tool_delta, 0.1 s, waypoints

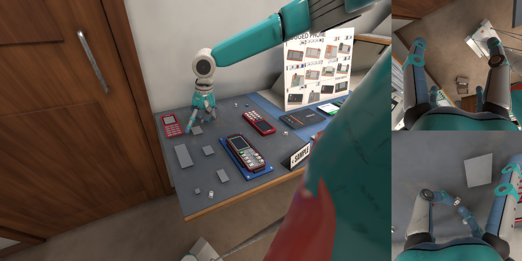R 27 353 438, 0 100 0, -80 0 60, 14, tips 0 -14 110, 95 0 109, 0 14 110, -96 0 109. L -407 -36 42, 0 100 0, 71 0 71, 126, tips 0 73 123, 73 0 123, 0 -73 123, -73 0 123. Base. Head -45 43. Camera 1162, 0 68 73, 100 0 0

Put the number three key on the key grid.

R499500504499500500500t500500501i501500499m500500500r500500499 L500500500500500500500 B500500500 E501500
